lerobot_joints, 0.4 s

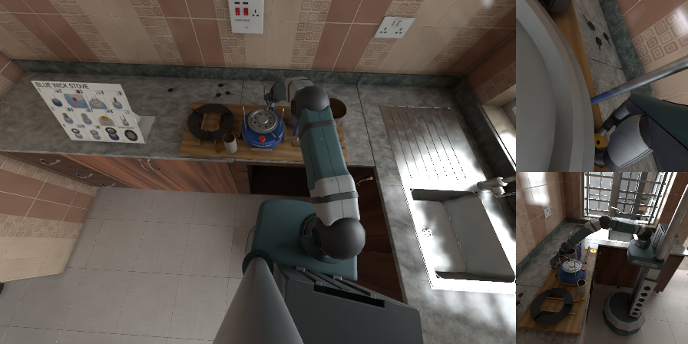R joints -21 70 62 15 -25, 734 254 44, 8 -24 -97, 76 65 -10, 10, tips 15 30 125, 15 67 126, 6 44 74. Torso joints 784. Base. Head 12 67. Camera -3 185 831, 38 8 -92, 20 -98 0
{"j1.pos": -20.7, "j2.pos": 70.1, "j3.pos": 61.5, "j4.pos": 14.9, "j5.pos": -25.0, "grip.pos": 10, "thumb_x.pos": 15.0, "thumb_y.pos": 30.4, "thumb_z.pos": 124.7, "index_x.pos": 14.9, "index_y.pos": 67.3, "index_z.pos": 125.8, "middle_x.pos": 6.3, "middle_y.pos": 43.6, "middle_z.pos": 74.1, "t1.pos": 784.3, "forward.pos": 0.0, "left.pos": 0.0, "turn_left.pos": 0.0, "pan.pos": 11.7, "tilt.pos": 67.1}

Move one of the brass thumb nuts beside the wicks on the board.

{"j1.pos": -20.6, "j2.pos": 68.8, "j3.pos": 62.7, "j4.pos": 15.2, "j5.pos": -25.1, "grip.pos": 0, "thumb_x.pos": 15.5, "thumb_y.pos": 37.6, "thumb_z.pos": 122.6, "index_x.pos": 15.8, "index_y.pos": 59.4, "index_z.pos": 124.0, "middle_x.pos": 6.3, "middle_y.pos": 43.7, "middle_z.pos": 69.5, "t1.pos": 784.3, "forward.pos": 0.1, "left.pos": 0.0, "turn_left.pos": 0.0, "pan.pos": 11.7, "tilt.pos": 67.1}
